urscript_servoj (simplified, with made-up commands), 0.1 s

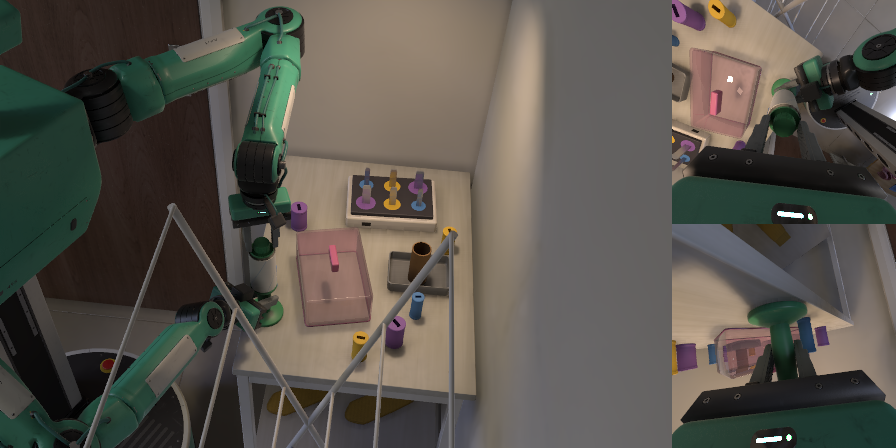R joints 59 4 -101 94 -156 23 -142, 418 287 54, 12 87 -48, -99 14 0, 29. L joints 99 67 -101 133 91 -86 -159, 417 283 226, 0 0 -100, -70 -71 0, 41. Torso joints 659. Base. Camera 1033 -545 1334, -33 61 -72, 86 51 3
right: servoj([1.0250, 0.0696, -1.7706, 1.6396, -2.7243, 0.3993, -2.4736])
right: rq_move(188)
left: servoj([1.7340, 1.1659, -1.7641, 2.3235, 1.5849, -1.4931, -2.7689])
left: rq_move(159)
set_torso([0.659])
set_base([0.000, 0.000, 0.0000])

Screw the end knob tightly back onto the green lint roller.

right: servoj([1.0236, 0.0698, -1.7696, 1.6408, -2.7267, 0.4003, -2.4739])
right: rq_move(253)
left: servoj([1.7209, 1.1676, -1.7495, 2.3235, 1.5833, -1.4980, -2.4382])
left: rq_move(160)
set_base([0.000, 0.000, -0.0003])
